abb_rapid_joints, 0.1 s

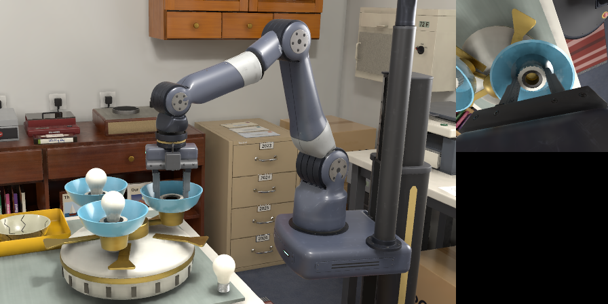R joints -24 29 77 0 74 -65, 486 189 178, 0 0 -100, -100 1 0, 52. Torso joints 412. Base. Camera 609 1423 606, -19 -95 -25, -98 19 2
MoveAbsJ [-24.0,29.0,76.6,-0.1,74.5,-65.2], vmax, fine, tool0;
g_MoveTo 52.3;
Set_torso [412.1];
Set_base [0.0,0.0,0.0];

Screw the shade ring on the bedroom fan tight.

MoveAbsJ [-24.1,29.2,76.3,0.0,74.6,-36.7], vmax, fine, tool0;
g_MoveTo 42.6;
